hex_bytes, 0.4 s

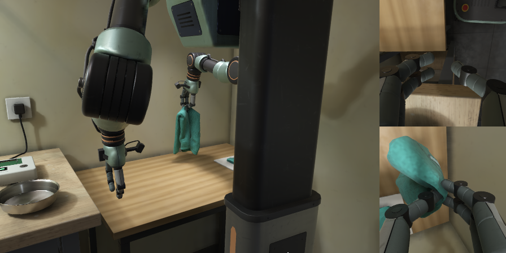R -13 254 1402, -19 93 31, -49 -37 79, 0, tips 0 -8 145, 12 5 148, -12 4 147. L -200 378 781, -1 99 15, 44 14 -89, 22, tips 0 20 145, 12 -19 147, -12 -19 146. Base. Camera 520, 0 24 97, 100 -1 0

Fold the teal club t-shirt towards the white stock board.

82682E93871C801800FFF800800800800800800800800800800800800800800800D1D800800800800800800800800800800800800
